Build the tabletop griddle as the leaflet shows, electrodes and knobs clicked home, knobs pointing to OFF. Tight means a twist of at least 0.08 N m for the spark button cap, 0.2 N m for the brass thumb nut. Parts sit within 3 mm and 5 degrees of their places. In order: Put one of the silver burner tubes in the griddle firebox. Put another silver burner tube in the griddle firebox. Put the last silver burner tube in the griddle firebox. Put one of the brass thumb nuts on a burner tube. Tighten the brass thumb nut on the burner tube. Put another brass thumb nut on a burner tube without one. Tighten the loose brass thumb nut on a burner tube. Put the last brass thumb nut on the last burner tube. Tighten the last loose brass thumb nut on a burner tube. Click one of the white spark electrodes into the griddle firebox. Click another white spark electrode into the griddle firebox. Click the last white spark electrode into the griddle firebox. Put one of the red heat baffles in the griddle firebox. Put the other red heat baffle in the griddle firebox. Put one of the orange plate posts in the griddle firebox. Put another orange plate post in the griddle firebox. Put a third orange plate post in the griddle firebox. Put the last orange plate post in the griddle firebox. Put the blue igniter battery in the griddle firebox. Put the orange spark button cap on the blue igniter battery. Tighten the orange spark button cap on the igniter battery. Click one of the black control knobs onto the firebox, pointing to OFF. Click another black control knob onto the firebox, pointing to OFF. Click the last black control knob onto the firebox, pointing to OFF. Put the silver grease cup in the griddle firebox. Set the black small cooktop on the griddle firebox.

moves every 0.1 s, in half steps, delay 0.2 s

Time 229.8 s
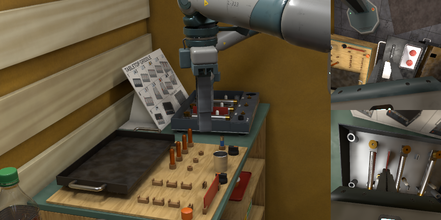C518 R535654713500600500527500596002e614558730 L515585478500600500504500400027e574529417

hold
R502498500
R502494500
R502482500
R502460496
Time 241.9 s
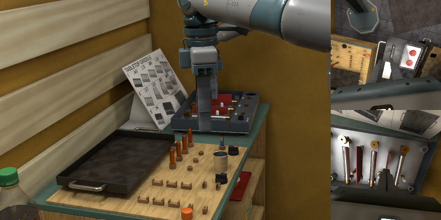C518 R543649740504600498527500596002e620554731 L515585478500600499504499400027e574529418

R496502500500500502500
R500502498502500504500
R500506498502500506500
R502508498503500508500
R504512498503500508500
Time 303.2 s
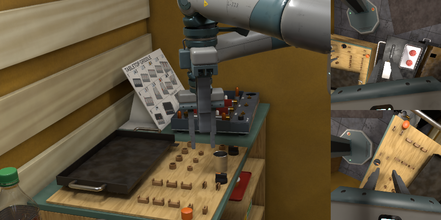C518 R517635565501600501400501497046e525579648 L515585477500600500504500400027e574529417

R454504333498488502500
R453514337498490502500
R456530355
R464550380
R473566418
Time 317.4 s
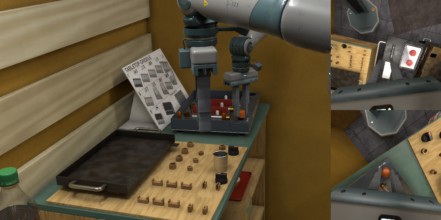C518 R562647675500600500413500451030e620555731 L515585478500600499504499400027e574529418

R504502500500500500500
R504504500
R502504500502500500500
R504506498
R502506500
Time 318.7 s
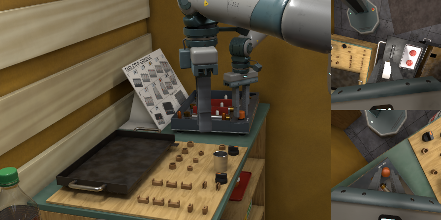C518 R562648675499600501413500451030e620555731 L515585478500600500504500400027e574529418

hold
hold
R502500500500508500500
R502500500500546500500
R502500500500592500500
R502500500500628502500
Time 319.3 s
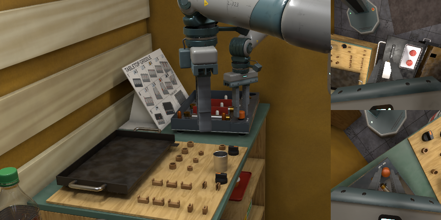C518 R562648675500600501410500457030e620555731 L515585478500600500504500400027e574529418

R502500500500646502500
R502500500498652502500
R502500500498654502500
R502500500500654502500
R502500500500654502500
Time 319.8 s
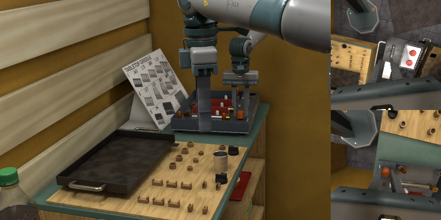C518 R562648675500600501412500548030e620555731 L515585478500600500504500400027e574529418

R502500500500654504500
R502500500500654504500
R502500500500654504500
R502500500500654502500
R502500500500654502500
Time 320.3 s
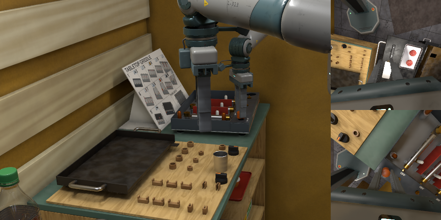C518 R562648675500600500499500600030e620554731 L515585478500600500504500400027e574529418

R502500500500654502500
R502500500500654502500
R502500500500654502500
R502500500500654502500
R502500500500654502500
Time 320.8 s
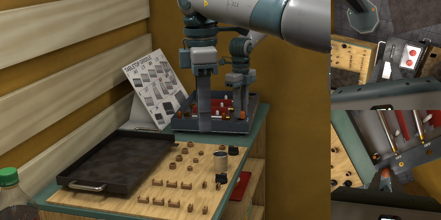C518 R562648675500600501581500558030e620554731 L515585478500600500504500400027e574529418

R502500500500644502500
R502500500500614502500
R502500500500576502500
R502500500500542502500
hold
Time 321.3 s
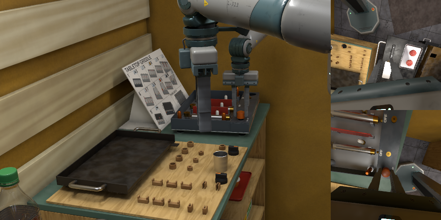C518 R562648675500600501593500464030e619554731 L515585478500600500504500400027e574529418

hold
hold
hold
R502500500500500502510
hold
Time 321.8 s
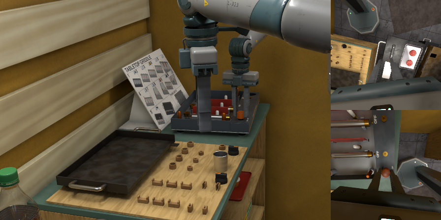C518 R562648675500600501590500456030e619554731 L515585478500600500504500400027e574529418

hold
R502498500500470500500
R502498500500426500500
R502498500502384500500
R502498500502360500500
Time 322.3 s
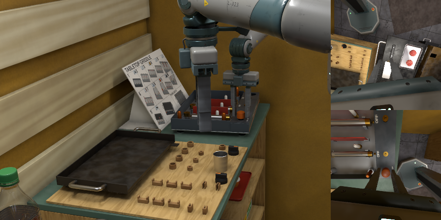C518 R562648675500600501593500462040e620554731 L515585478500600500504500400027e574529418

R502498500502352500500
R502498498500348498500
R502498498500348498500
R502498500500348498500
R500498500502348500500
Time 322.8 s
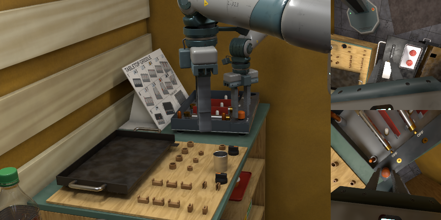C518 R562648675500600501578500562040e620554731 L515585478500600500504500400027e574529418

R502498500502348500500
R502498500502348500500
R502498500500348498500
R502498500500348498500
R502498498500348498500
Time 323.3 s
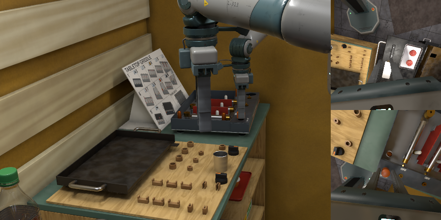C518 R562648675499600501485499599040e619554731 L515585478500600500504500400027e574529418

R502500498500348498500
R502498498502348500500
R502498500502348500500
R502498500502348500500
R504498500500348498500
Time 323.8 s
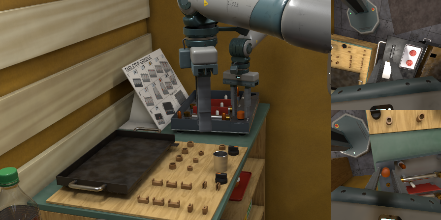C518 R562648675499600501407499537040e619554731 L515585478500600500504500400027e574529418

R502498500500348498500
R502498500500348498500
R502498500502348498500
R502500498502348498500
R502500498502348500500
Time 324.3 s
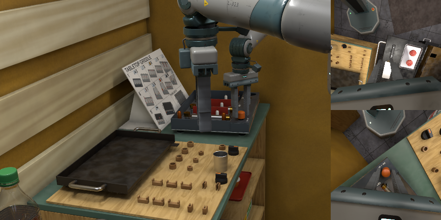C518 R562648675500600501422500438040e620553731 L515585478500600500504500400027e574529418

R502498498502348500500
R502498500502348500500
R502498500502348498500
R502498500502360498500
R502498500500394498500
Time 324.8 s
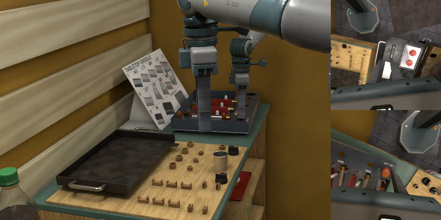C518 R562648675499600501515501401040e619553731 L515585478500600500504500400027e574529418

R502498500500430500460
R502498500500464500500
hold
hold
R502498500500516500500
